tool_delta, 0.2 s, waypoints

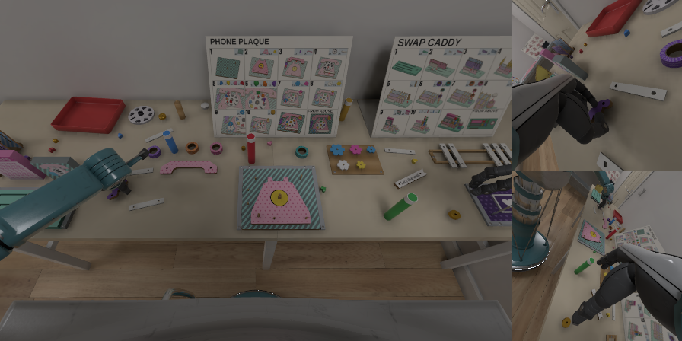R 490 398 195, 0 100 0, -94 0 34, 96, tips 15 -12 123, 21 106 124, 4 106 125. L -398 598 317, 0 100 0, 92 0 -38, 5, tips 18 -32 106, 18 -60 108, 6 -44 66. Base. Head 0 57. Camera 1388, 0 84 54, 100 0 0

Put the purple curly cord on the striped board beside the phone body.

R500500500 L505514481500500513495t500495497i501507496m500500498 B500500500
